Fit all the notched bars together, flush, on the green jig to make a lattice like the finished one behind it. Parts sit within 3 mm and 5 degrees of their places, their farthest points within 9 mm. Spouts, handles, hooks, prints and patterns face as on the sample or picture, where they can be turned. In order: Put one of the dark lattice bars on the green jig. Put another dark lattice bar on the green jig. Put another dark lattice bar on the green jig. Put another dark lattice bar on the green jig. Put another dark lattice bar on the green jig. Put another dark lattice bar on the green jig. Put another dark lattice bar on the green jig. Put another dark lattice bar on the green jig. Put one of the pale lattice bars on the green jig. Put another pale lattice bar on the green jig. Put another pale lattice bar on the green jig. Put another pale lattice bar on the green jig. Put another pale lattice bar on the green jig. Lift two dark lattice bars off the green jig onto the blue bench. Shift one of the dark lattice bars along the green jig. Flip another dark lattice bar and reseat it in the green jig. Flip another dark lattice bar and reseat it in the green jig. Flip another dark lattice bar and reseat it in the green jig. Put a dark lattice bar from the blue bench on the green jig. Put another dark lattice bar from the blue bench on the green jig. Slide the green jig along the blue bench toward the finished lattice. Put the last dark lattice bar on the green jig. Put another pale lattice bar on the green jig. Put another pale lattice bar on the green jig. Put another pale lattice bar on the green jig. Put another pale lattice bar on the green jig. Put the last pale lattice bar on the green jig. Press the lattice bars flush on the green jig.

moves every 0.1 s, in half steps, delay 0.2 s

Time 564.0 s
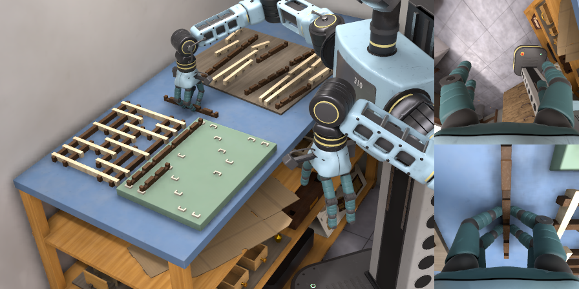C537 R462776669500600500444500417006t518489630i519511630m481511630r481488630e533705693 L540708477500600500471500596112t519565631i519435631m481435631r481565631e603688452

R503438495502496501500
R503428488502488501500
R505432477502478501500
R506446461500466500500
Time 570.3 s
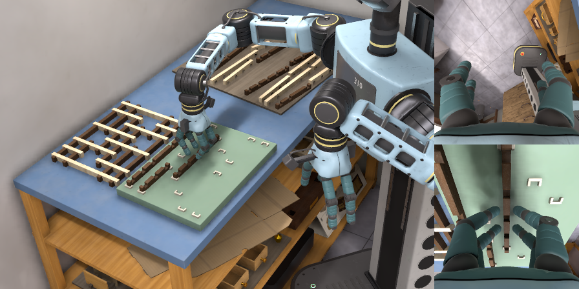C537 R470765596500600500583500445019t518482630i519518631m481518631r481482631e504709665 L540708476500600500471500596112t519565631i519435631m481435631r481565631e604688452

R541492592
R552496616500504500500
R556498631501504498500
R561500639503506499500
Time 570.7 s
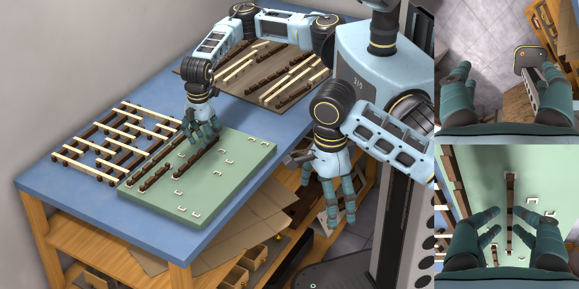C537 R474763606500600499583500444019t518482630i519518631m481518631r481482631e509707673 L540708476500600500471500596112t519565631i519435631m481435631r481565631e604688452

R563500643
R564500645501506498500
R565500646501506498500
R564498645
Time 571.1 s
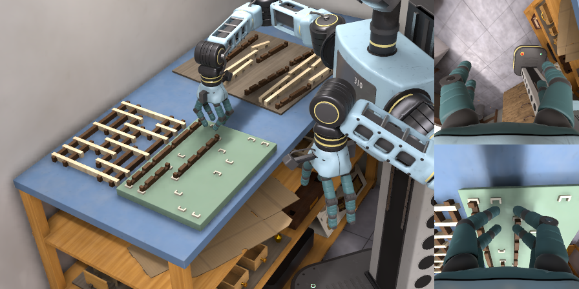C537 R483763628499600500581500442019t518482630i519518631m481518631r481482631e525705688 L540708476500600500471500596112t519565631i519435631m481435631r481565631e604688452

R564500645503504499500e651476542
R564498645503504499500
R565500644501506498500
R566500645501506498500
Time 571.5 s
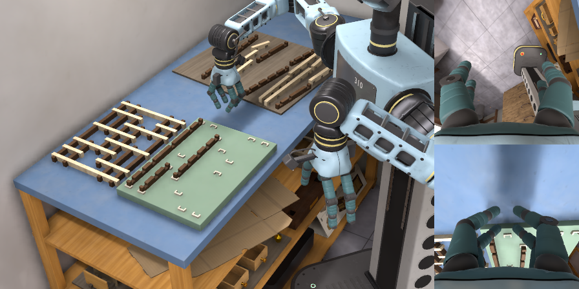C537 R493762650499600500580500440019t518482630i519518631m481518631r481482631e548700698 L540708477500600500471500596112t519565631i519435631m481435631r481565631e604687452

R565500646501506498500
R565498646e621484482
R564498645502506501500e608490476
R564498645e593494474
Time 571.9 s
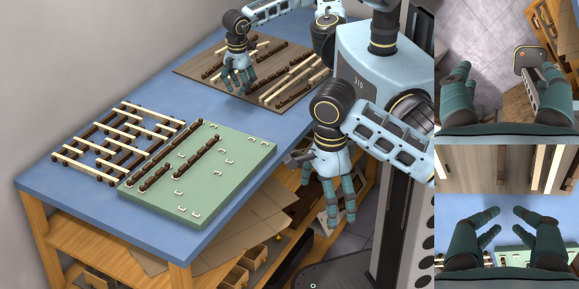C537 R503763672500600499578500437019t518482630i519518631m481518631r481482631e571697700 L540708477500600500471500596112t519565631i519435631m481435631r481565631e603687452

R565500646503506499500e576494475
R565500646503506499500e560496477
R564500645e548500481
R564500645503506499500
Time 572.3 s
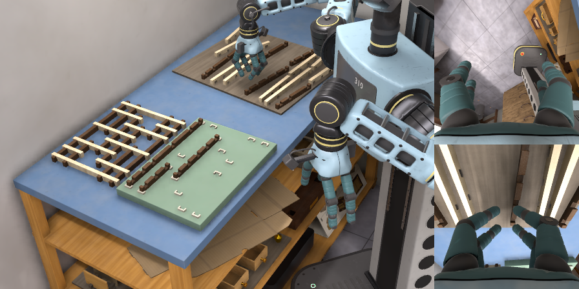C537 R512762695500600499576500435019t518482630i519518631m481518631r481482631e586695696 L540708477500600500471500596112t519565631i519435631m481435631r481565631e603688452

R564498645
R565500646503506499500
R565500644e503508499
R561500639503506499500e492512505
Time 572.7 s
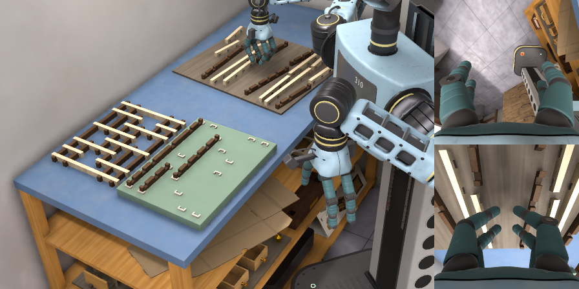C537 R522762717500600499574500433019t518482630i519518631m481518631r481482631e593695693 L540708477500600500471500596112t519565631i519435631m481435631r481565631e603687452

R557502629
R549508612503504499500
R541516595503504499500
R532520573
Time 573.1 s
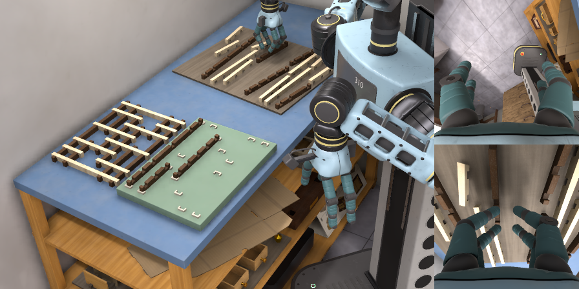C537 R532763738500600499573500431019t518482630i519518631m481518631r481482631e593696693 L540708477500600500471500596112t519565631i519435631m481435631r481565631e603687452

R523520553
R514514533
R507508519
hold
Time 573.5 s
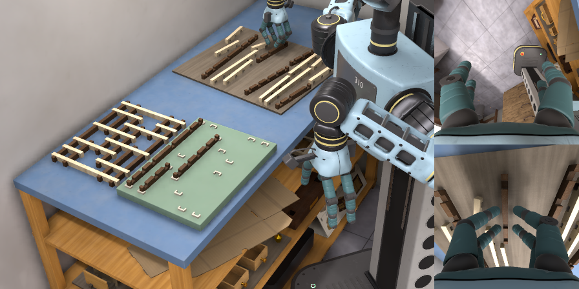C537 R537766750500600500572500430020t518482630i519518631m481518631r481482631e589698695 L540708477500600500471500596112t519565631i519435631m481435631r481565631e603687452

hold
hold
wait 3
R499500497
hold
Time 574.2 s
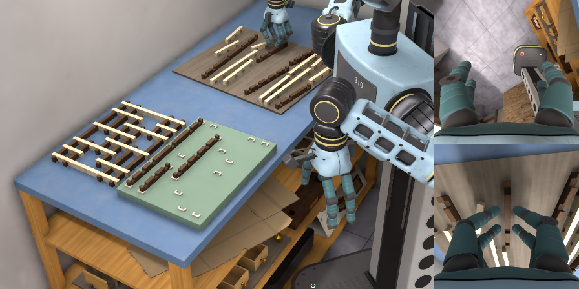C537 R537766751500600500572500430020t518482630i519518631m481518631r481482631e588699696 L540708477500600500471500596112t519565631i519435631m481435631r481565631e603687452

hold
hold
R504510498
R504520498
R504530498498502499500
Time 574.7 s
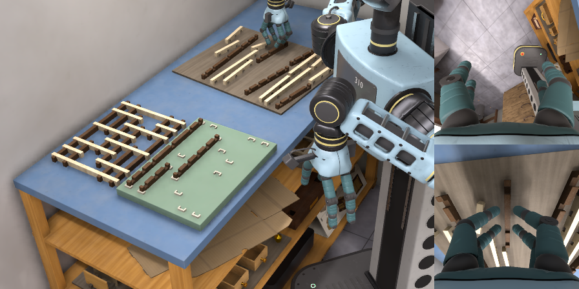C537 R537767751500600500572500430020t518482630i519518631m481518631r481482631e588699696 L540708477500600500471500596112t519565631i519435631m481435631r481565631e603687452

R503532499
R501530498
R501522498e500514500
R501514498
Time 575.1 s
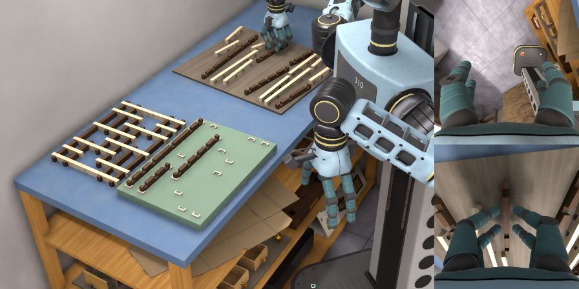C537 R538771751500600500571499430020t518482630i519518631m481518631r481482631e587700696 L540708477500600500471500596112t519565631i519435631m481435631r481565631e603687452

hold
hold
Rt500503500i500496500m500496500r500504500
hold
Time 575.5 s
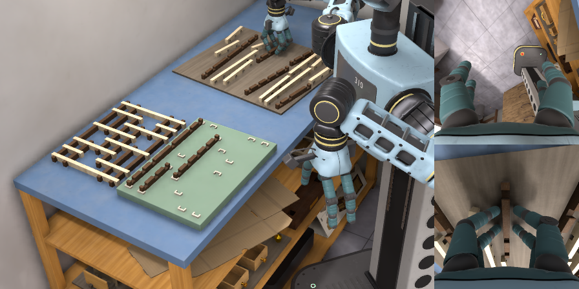C537 R538774751501600500571499430020t518482630i519518631m481518631r481482631e587701696 L540708477500600500471500596112t519565631i519435631m481435631r481565631e603687452

Ri500496500m500496500
Rt500503500i500496500m500496500r500504500
Rt500503500i500496500m500496500r500504500
Rt500503500i500496500m500496500r500504500
Rt500499501i500499500m500499500r500500501
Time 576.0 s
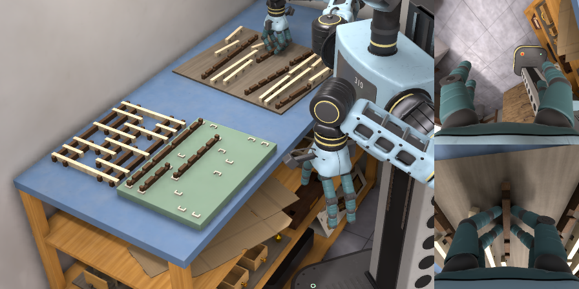C537 R538774751501600500571499430011t518486630i519513631m481514631r481487631e587702696 L540708477500600500471500596112t519565631i519435631m481435631r481565631e603687452

Rt500503499i500493497m500493497r500507497
Rt500508496i500486493m500486493r500514493
Rt500512494i500482491m500481491r500520490
R500498500r500518491
R501490498t500510496m500483492
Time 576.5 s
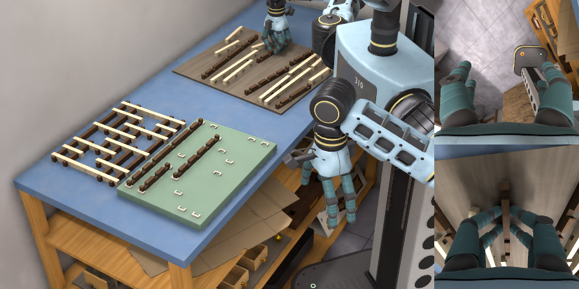C537 R538774751501600500571499430008t518487630i519511630m481512631r481488631e587702696 L540708477500600500471500596112t519565631i519435631m481435631r481565631e603687452

R501478498
R500458496
R498442489
R492438471500498500500
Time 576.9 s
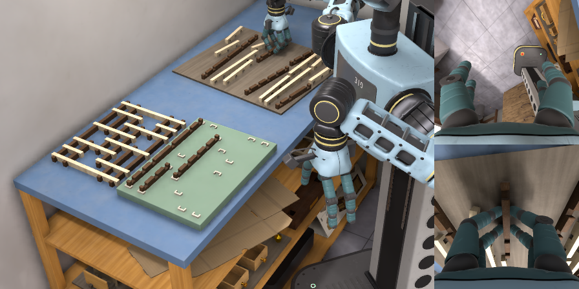C537 R537773751500600500571499430006t518488630i519511630m481511630r481489630e587701696 L540708477500600500471500596112t519565631i519435631m481435631r481565631e603687452

R485442450
R475456420e534482484
R465470395499498502500
R460484373499496502500
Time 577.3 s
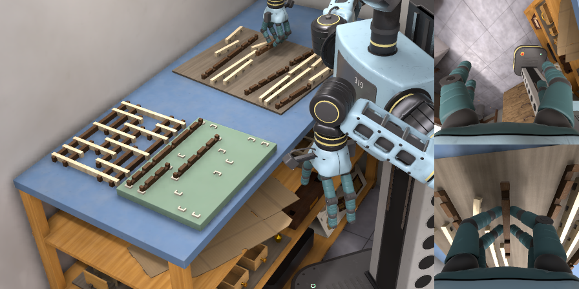C537 R536764748500600500571500430006t518488630i519511630m481511630r481489630e590697695 L540708477500600500471500596112t519565631i519435631m481435631r481565631e603687452

R455492359
R455498352497496501500e519490489
R452500348497496501500e512494493
R451500347497496501500e500498500
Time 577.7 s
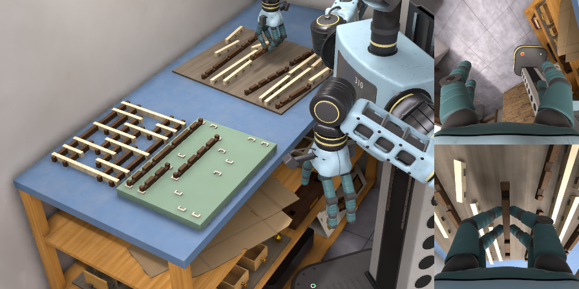C537 R530760730500600501572501431006t518488630i519511630m481511630r481489630e595694692 L540708477500600500471500596112t519565631i519435631m481435631r481565631e603687452

R451500347497496501500e487496506
R451500347497494501500e473500513
R451500347e464504520
R452500348497496501500
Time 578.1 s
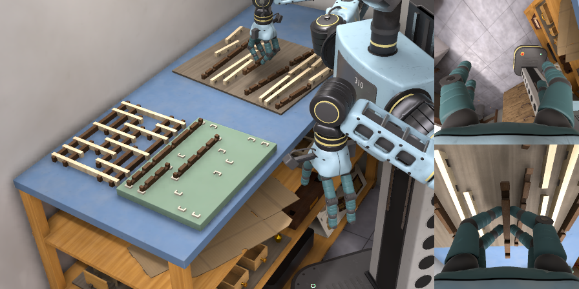C537 R523760707500600501574501432006t518488630i519511630m481511630r481489630e596693691 L540708477500600500471500596112t519565631i519435631m481435631r481565631e603687452

R452500348497496501500
R452500348497496501500
R452500348497496501500e397514531
R452500348497496501500e377524528
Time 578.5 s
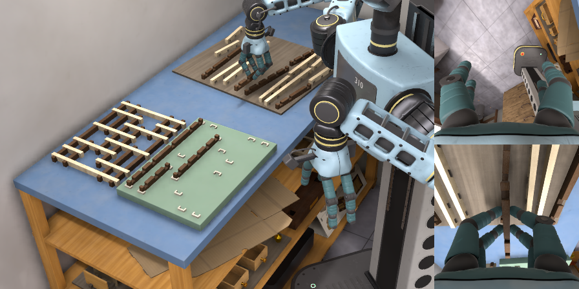C537 R515760684500600501575501434006t518488630i519511630m481511630r481489630e589693695 L540708477500600500471500596112t519565631i519435631m481435631r481565631e603687452

R452500348497496501500
R451498347497494501500
R452498346
R452498346497496501500
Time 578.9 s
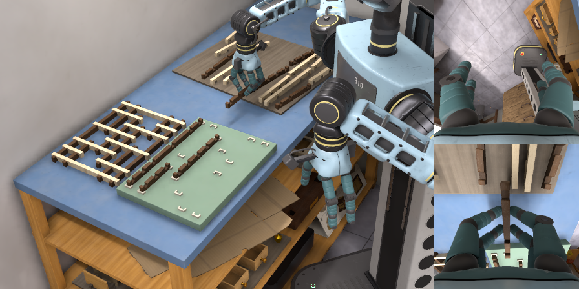C537 R507760661500600501577501436006t518488630i519511630m481511630r481489630e572696699 L540708476500600500471500596112t519565631i519435631m481435631r481565631e603687452

R453498347497496501500
R453498347497496501500
R453500347497496501500
R453500347497496501500
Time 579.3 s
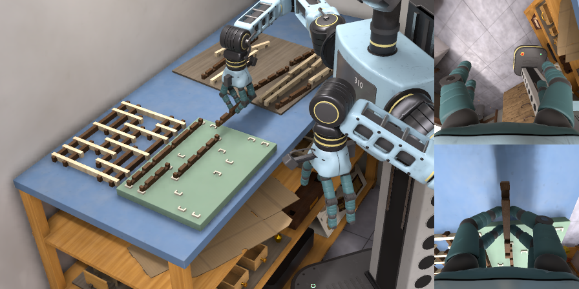C537 R499760638500600501578500438006t518488630i519511630m481511630r481489630e545700698 L540708476500600500471500596112t519565631i519435631m481435631r481565631e603687452

R453500347497496501500
R453498347497496501500e371522379
R453498347497496501500
R452498348499496502500
